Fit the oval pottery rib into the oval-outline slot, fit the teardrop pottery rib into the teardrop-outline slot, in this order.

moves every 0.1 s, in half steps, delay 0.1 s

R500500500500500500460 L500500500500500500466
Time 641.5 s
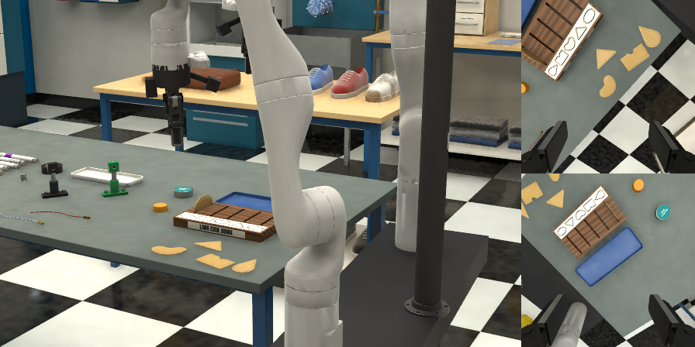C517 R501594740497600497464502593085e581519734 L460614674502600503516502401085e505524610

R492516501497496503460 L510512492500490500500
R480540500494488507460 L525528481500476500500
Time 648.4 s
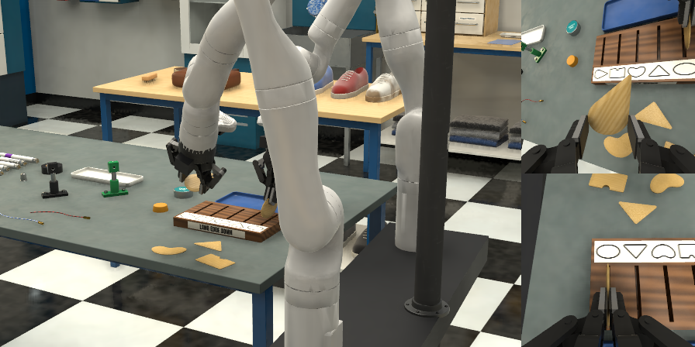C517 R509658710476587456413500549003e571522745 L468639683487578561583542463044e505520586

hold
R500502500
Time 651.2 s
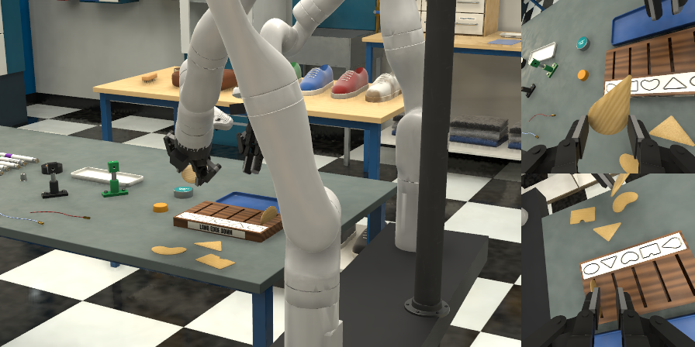C517 R495639716479583449435527571018e570522744 L466636691488572569578549462044e490524582

R448460500484526483500 L493492518507504501500
R450462504484526483500 L495492519505504502500
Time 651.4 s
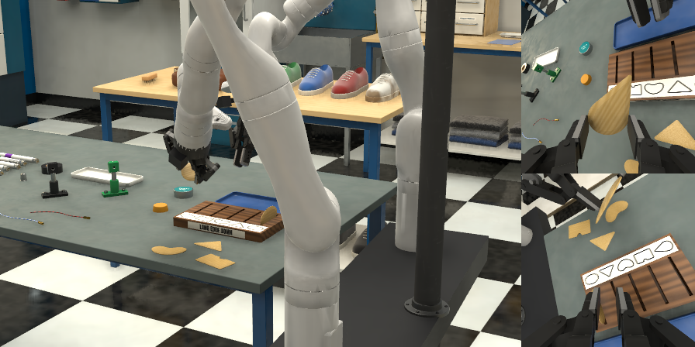C517 R490634716479582447444535575018e568523745 L465636693488570571577551462044e485526580

R451460501484526483500 L494492518506504504500
R451462501484526483500 L497492519508504503500
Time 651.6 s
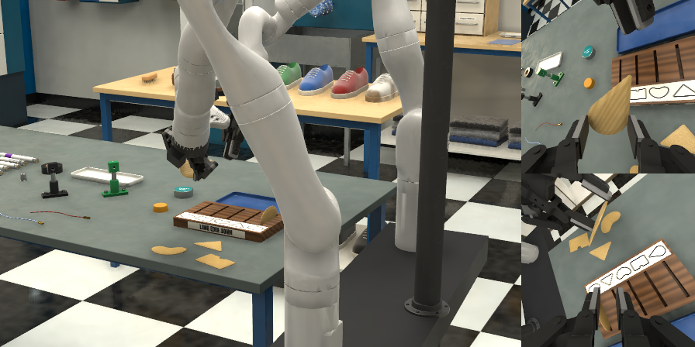C517 R484630716479580444455543578018e565524745 L464635695489568572576553462044e482528580

R449462502484526483500 L493492518508504503500
R451462501484526483500 L495492519506506504500
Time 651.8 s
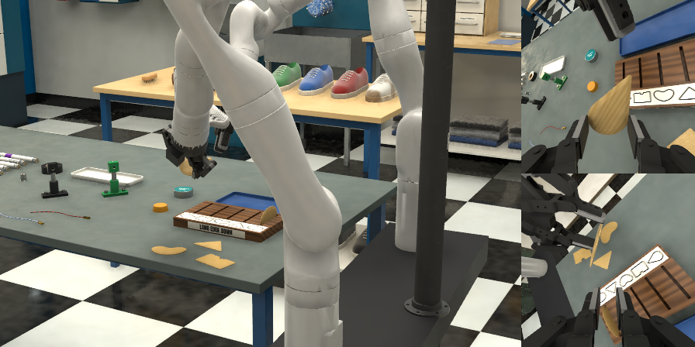C517 R479626717479578441466550580018e561525746 L464634697489566574575555463044e476531578

R454468498484526483500 L493492520505504502500
R456480494487524484500 L495492519507504501500
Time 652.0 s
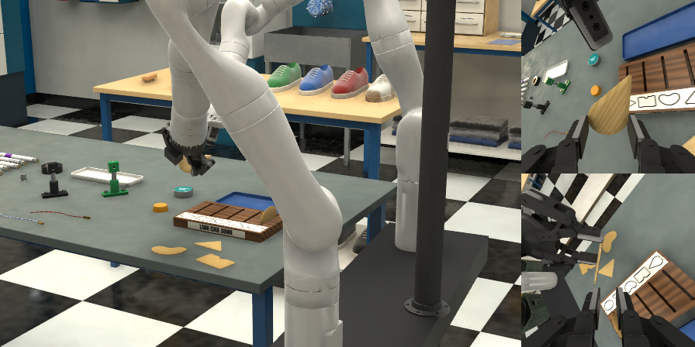C517 R473621717478576439478557579018e558526747 L463633699490564576573557462044e473532578

R465504480492514490500 L498494512
R473526468497506497500 L499498503
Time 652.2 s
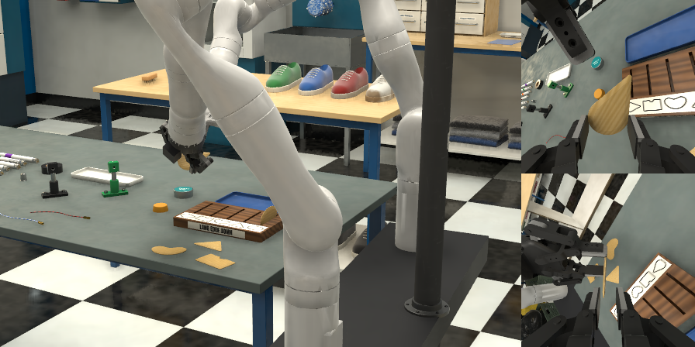C517 R469620716477575438488562578018e555527747 L463632701490563577573558462044e470534577

R485526474
R496510491 L500500500
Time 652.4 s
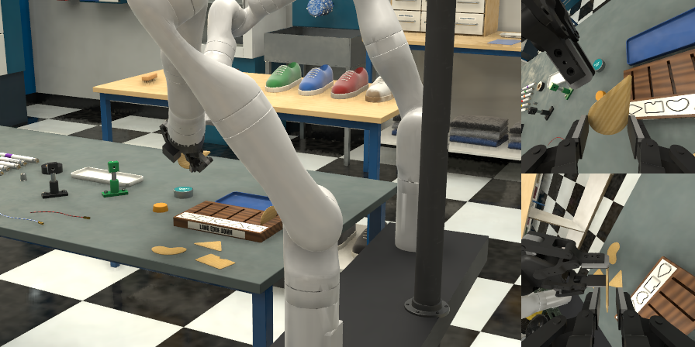C517 R466623712477574437490563577018e553528747 L462632701490562578572558463044e469534577

hold
hold
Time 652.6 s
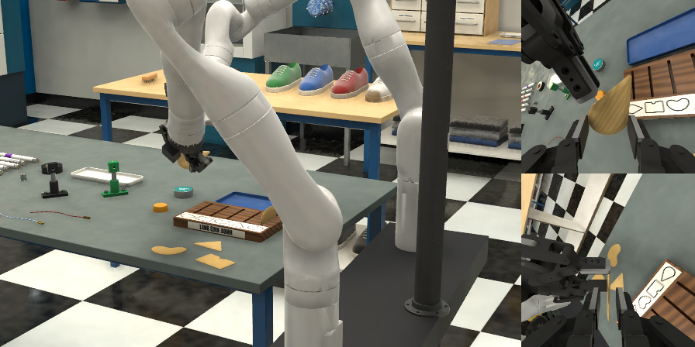C517 R466624711477574437490562577018e553528747 L462632702490562578573558463044e469534577

R496510491
R493520483497498499500
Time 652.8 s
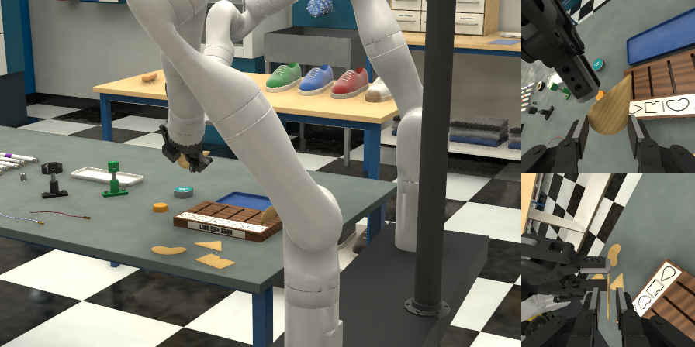C517 R466624711476574437490562578018e553528747 L462632701490562578572558463044e469534577

R493522479497498499500
R493516488
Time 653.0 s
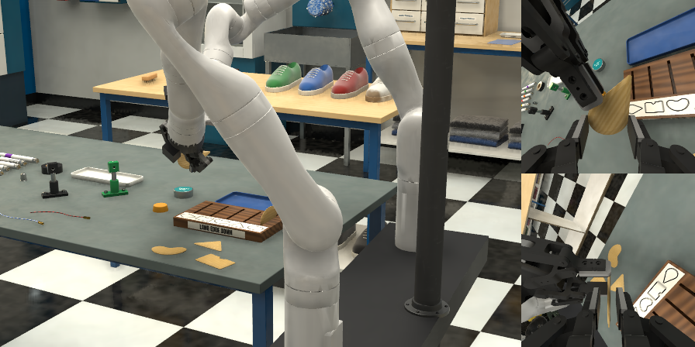C517 R465627709478574436489563577018e550530747 L462632702490562578572558463044e469534577

R498508490
R499504498
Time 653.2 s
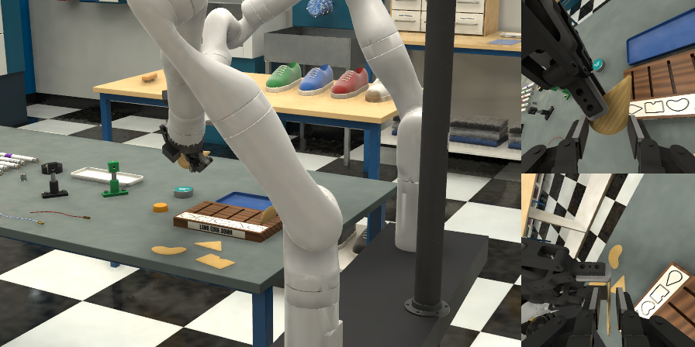C517 R465628707477574436489563577018e549530747 L462632702490562578572558463044e469534577

hold
R500500500500500500482
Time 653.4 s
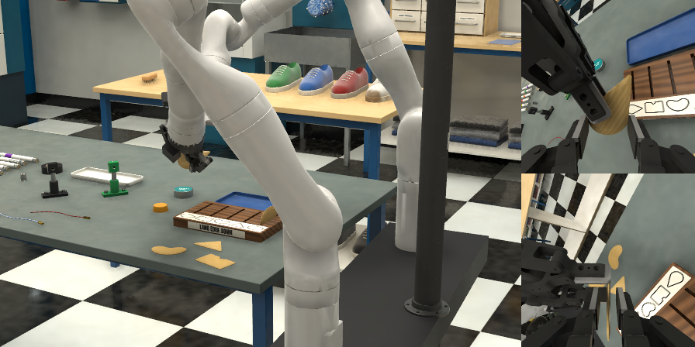C517 R465628707477574436489563577018e550530747 L462632701490562578572558463044e469534577

hold
hold
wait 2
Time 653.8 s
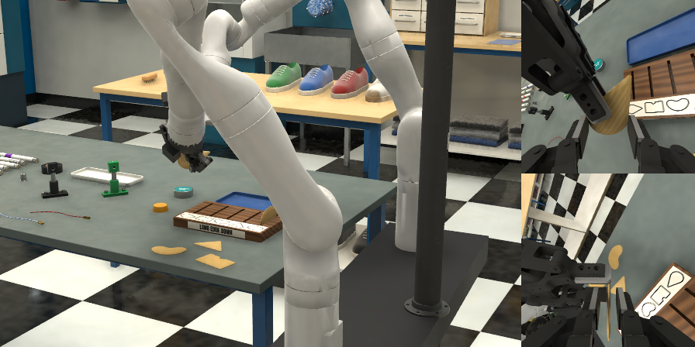C517 R465629707477574436489563577015e550530747 L462632701490562578572558463044e469534577

hold
hold
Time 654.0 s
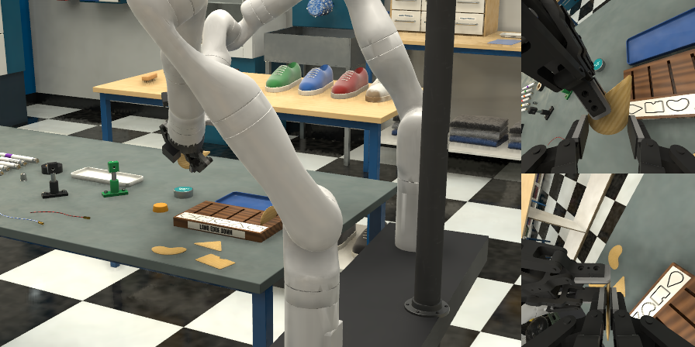C517 R464629708477574436489563577003e550530747 L462632701490562578572558463044e469534577

hold
hold
hold
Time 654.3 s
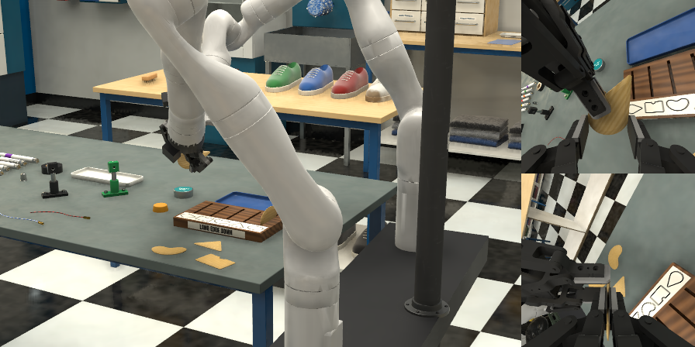C517 R465629708477574436489563577003e549530747 L462632701490562578572558463044e470534577

L500500500500500500514
hold
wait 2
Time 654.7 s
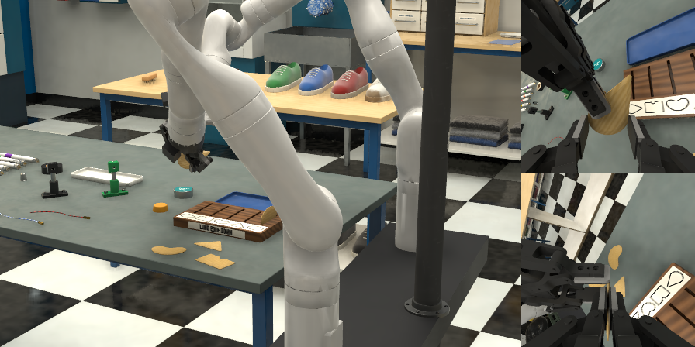C517 R465629707477574436489563577003e550530747 L462632701490562578572558463048e470534577

hold
hold
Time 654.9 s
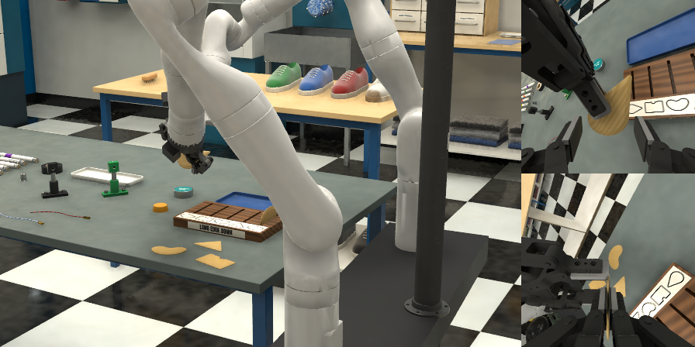C517 R465628707477574436489563577003e550530747 L462632701490562578572558463058e470534577

R499508509501498502500 L501490487500500500527
R501522523503494507500 L501474461498500501500
